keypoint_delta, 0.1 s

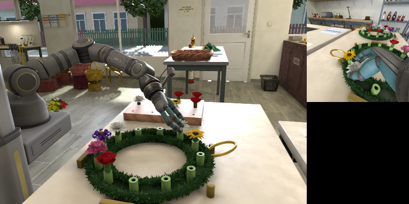R 72 273 643, 67 73 -15, -22 0 -98, 42, tips 15 12 105, 20 66 105, 4 67 105. Base. Camera 317, -1 31 95, 100 3 0

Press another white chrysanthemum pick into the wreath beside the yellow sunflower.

R501495500496500487502501515t501535489i497478495m500485497 B500500500
